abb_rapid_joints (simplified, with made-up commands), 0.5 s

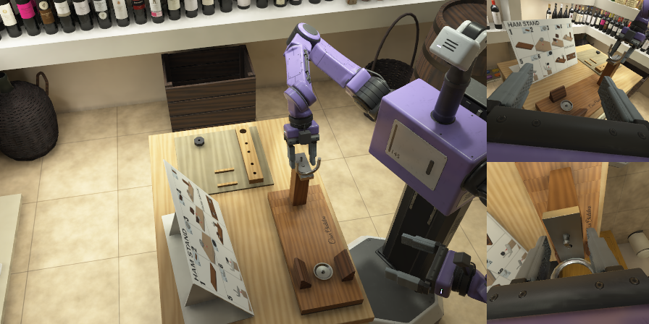R joints 148 67 54 127 -32 -88 11, 404 -186 220, 13 32 -94, -92 38 0, 53. L joints 150 90 47 112 -6 -59 137, 488 250 342, 39 -90 -19, -92 -40 1, 94. Torso joints 724. Camera 1109 550 1311, -38 -56 -73, -82 57 -1
T_ROB_R: MoveAbsJ [147.7,67.5,54.0,126.7,-32.5,-87.6,10.9], v10, fine, tool0;
T_ROB_R: g_MoveTo 52.9;
T_ROB_L: MoveAbsJ [149.8,89.7,47.0,111.8,-5.9,-59.3,137.1], v10, fine, tool0;
T_ROB_L: g_MoveTo 94.0;
Set_torso [723.5];

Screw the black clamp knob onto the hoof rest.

T_ROB_R: MoveAbsJ [152.0,69.3,54.6,117.3,-20.1,-103.6,2.0], v150, fine, tool0;
T_ROB_L: MoveAbsJ [149.8,89.4,46.9,111.7,-5.8,-59.1,137.0], v10, fine, tool0;
